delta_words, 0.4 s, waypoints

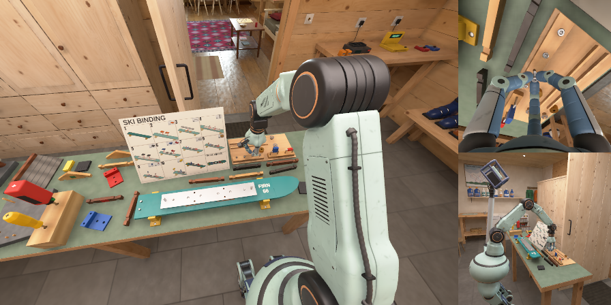R 118 616 490, 0 100 0, -13 0 99, 7, tips 0 -11 146, 10 5 147, -10 5 147. Base. Head -9 52. Camera 678, 0 78 62, 100 0 0

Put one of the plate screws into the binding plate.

R left 30 up 40 near 37 cw 6 close 7t500505498i494497497m506497497 B500500500
